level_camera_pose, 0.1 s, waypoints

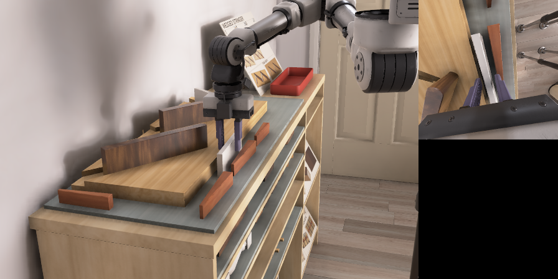R 34 418 1153, 0 100 -1, 96 -1 -29, 29. Base. Camera 477, -1 33 94, 100 3 0
R509604538500600499596499471029 B500500500

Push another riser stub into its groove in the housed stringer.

R509606538500600499596500471000
